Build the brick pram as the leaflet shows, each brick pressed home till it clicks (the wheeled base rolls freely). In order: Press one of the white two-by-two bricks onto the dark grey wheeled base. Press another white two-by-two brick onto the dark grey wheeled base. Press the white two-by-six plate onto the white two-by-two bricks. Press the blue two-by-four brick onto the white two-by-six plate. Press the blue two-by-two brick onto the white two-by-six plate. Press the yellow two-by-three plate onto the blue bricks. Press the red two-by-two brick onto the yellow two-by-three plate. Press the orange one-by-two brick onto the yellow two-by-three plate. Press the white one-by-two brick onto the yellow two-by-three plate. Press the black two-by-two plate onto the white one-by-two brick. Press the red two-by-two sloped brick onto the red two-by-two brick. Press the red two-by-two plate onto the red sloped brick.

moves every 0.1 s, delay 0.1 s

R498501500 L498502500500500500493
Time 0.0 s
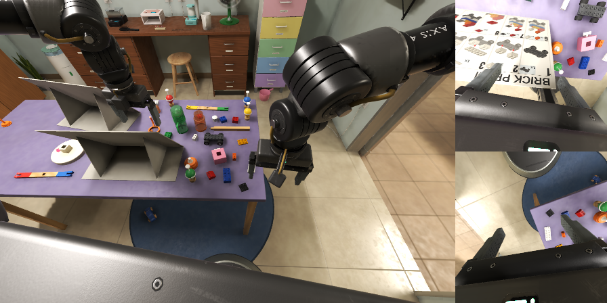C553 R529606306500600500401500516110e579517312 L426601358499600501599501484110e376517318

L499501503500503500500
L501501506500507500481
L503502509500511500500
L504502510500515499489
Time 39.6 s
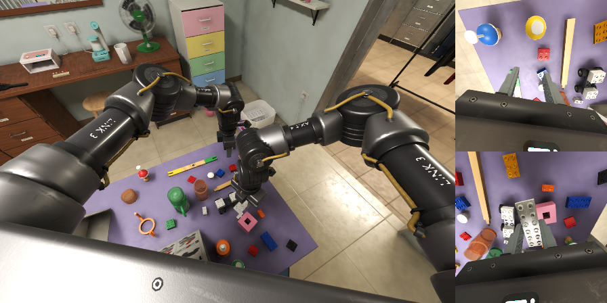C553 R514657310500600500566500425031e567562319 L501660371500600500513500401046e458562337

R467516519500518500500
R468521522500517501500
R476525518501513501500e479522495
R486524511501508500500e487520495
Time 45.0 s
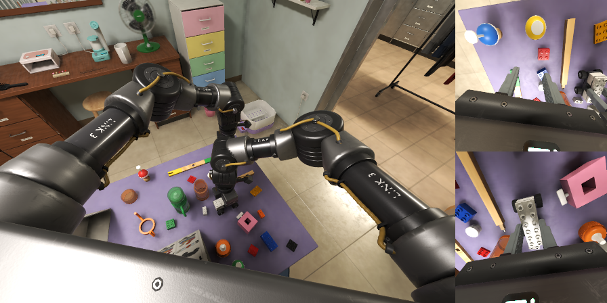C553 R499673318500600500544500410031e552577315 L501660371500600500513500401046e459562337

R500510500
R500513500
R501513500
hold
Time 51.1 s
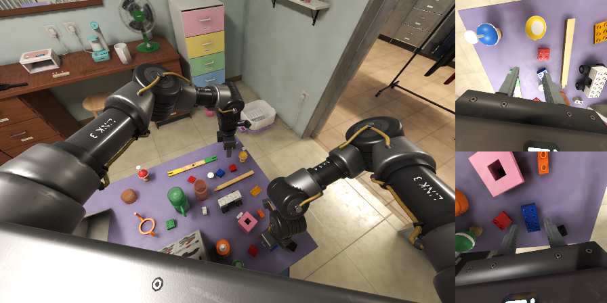C553 R540675282499600500583501555049e586579313 L501660371500600500513500401046e459562337

R501511500
R501520499500500499500
R501524499e505520492
R500522500e510523489
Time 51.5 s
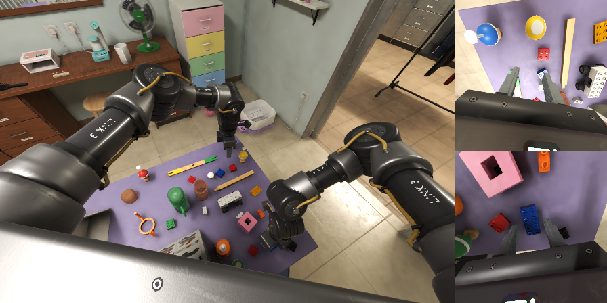C553 R540681282500600500583500555049e586585311 L501660371500600500513500401046e459562337

R500517500
R500512500
hold
R500503500
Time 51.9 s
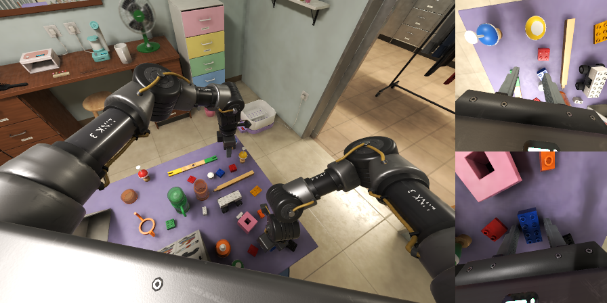C553 R540686282500600500583500555049e589590308 L501660371500600500513500401046e459562337

hold
R500502500500500500460
R500501500500500500460
R500501500500500500460
R500501500500500500466
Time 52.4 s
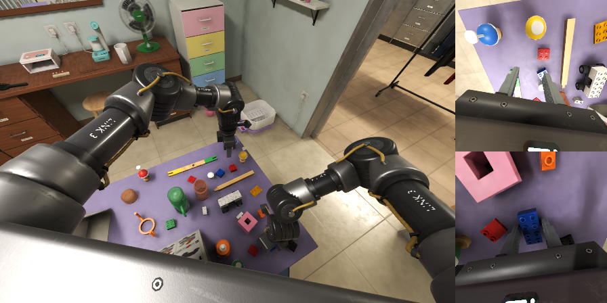C553 R540686282500600500583500555031e589590308 L501660371500600500513500401046e459562337

hold
hold
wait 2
R500494500500496500500
R500485500500491500500
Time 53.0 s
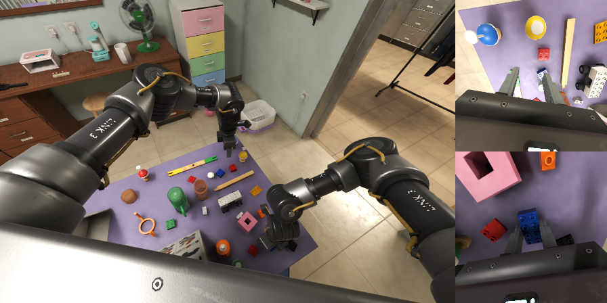C553 R540685282500600500582500557031e589590308 L501660371500600500513500401046e459562337

R499477500500486500500
R500473501500483500500
R500473503500482500500
R501475505500482500500
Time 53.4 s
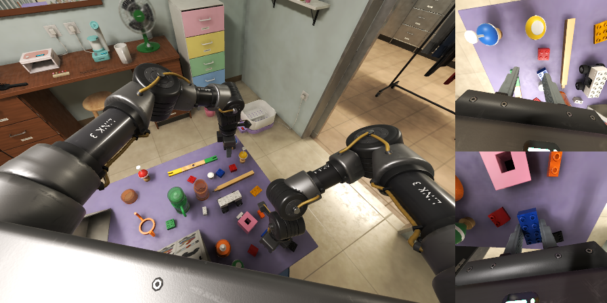C553 R540674282500600500567500574031e587581312 L501660371500600500513500401046e459562337

R500479508500482500500
R500483511500482500500
R500486515500482500500
R501487518500481500500
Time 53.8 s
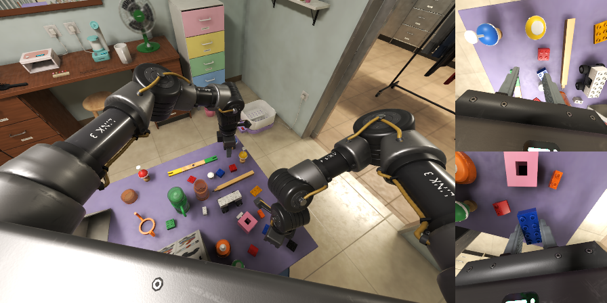C553 R540665288500600500543500590031e588572314 L501660371500600500513500401046e459562337

R501489518499482500500
R500491519500482500500
R497492520500482500500
R494493521500482500500e498479504
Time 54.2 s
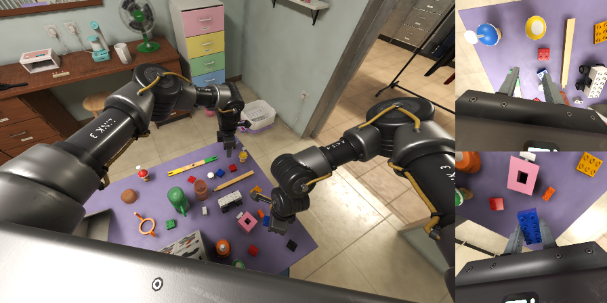C553 R540662295500600500521500598031e590566315 L501660371500600500513500401046e459562337

R490494522500482500500e493482504
R484495523500482500500e489485505
R474499524500482500500e478491506
R466502527501481500500e469492507
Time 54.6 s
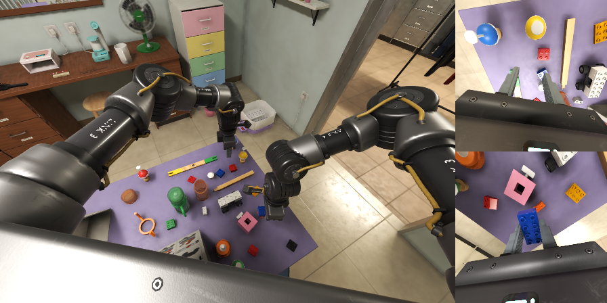C553 R533660304500600500495500600031e584562317 L501660371500600500513500401046e458562337

R459504528501481500500
R457505529500482500500
R456505528500482500500
R459506527501483501500
